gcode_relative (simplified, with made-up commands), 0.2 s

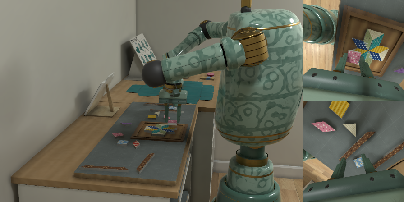R 360 -304 63, 0 1 -100, 84 -54 0, 47. L 325 -36 69, 0 1 -100, 100 -1 0, 36. Base. Camera 179 1568 594, 14 -95 -27, -99 -15 1

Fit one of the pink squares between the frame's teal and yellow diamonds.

T1 G91 G1 X-1.2 Y-24.8 Z-7.7 A-0.2 B-0.1 C6.1 S47.3
T2 G91 G1 X-1.5 Y-17.7 Z-7.4 A0.0 B-0.1 C-0.4 S32.2
